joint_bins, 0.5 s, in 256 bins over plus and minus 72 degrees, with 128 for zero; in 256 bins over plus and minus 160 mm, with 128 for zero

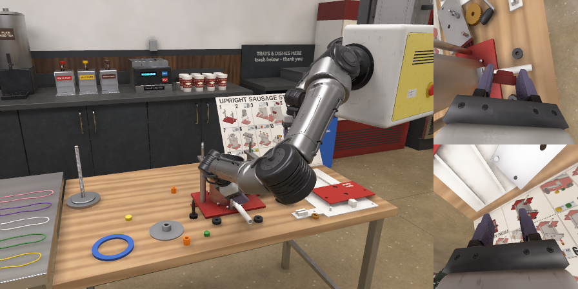R joints 95 17 -126 111 80 -56 133, 411 -50 188, 1 0 -100, 61 79 1, 48. L joints -40 52 15 114 94 -73 46, 230 387 116, 0 -67 -74, -74 50 -45, 43. Torso joints 435. Base. Camera -524 1037 631, 77 -55 -33, -58 -81 1

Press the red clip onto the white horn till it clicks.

128 128 128 128 128 128 128 131 121 118 129 148 87 155 91 85 128 128 128 128
